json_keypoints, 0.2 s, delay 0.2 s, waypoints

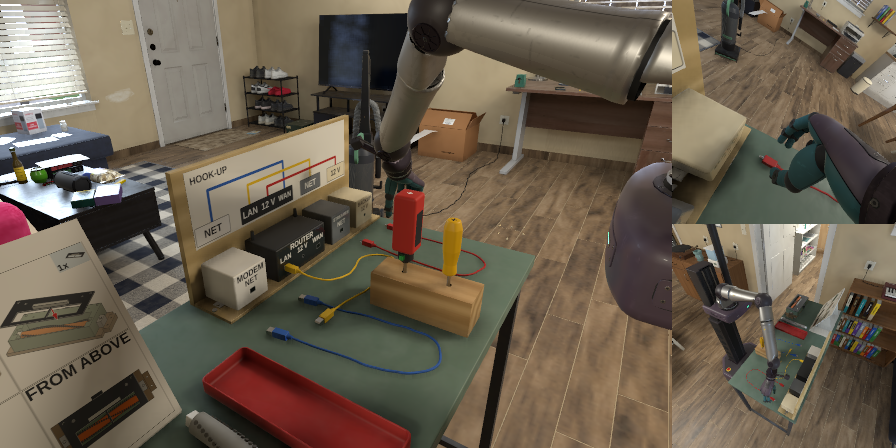R 621 -337 820, 16 0 -99, -3 -100 0, 39, tips 15 20 124, 23 74 125, 6 74 125, -10 40 66, -21 39 59. Base. Camera 160 583 1261, 52 -74 -43, -82 -57 -2
{"arm": {"points": [601.3, -337.2, 938.2, 621.8, -308.1, 819.9, 620.1, -366.9, 819.7], "thumb": [14.8, 20.1, 124.3], "index": [23.5, 73.8, 125.4], "middle": [6.2, 74.0, 125.4], "ring": [-9.6, 39.8, 66.3], "little": [-21.1, 38.7, 59.4]}, "base": [0.0, 0.0, 0.000]}

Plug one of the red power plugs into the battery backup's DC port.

{"arm": {"points": [600.9, -337.0, 923.5, 621.4, -310.9, 805.2, 619.8, -363.6, 805.0], "thumb": [14.8, 25.1, 124.3], "index": [23.5, 68.8, 125.4], "middle": [6.2, 69.0, 125.4], "ring": [-9.6, 39.9, 66.5], "little": [-20.9, 38.7, 59.4]}, "base": [0.1, 0.0, 0.000]}
